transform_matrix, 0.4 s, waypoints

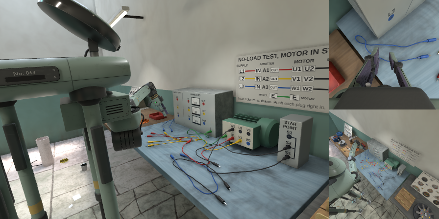R 709 517 92, 37 -22 -90, -62 -79 -6, 26. Base. Camera 39 -646 437, 49 84 -23, 85 -51 -8
matrix: 0.695 -0.616 0.370 0.709 -0.577 -0.785 -0.224 0.517 0.429 -0.058 -0.902 0.092; gripper: 0.026
base: 0.000 0.000 0.000

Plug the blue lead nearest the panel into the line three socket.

matrix: 0.370 -0.913 0.172 0.680 -0.866 -0.406 -0.293 0.480 0.337 -0.040 -0.941 0.093
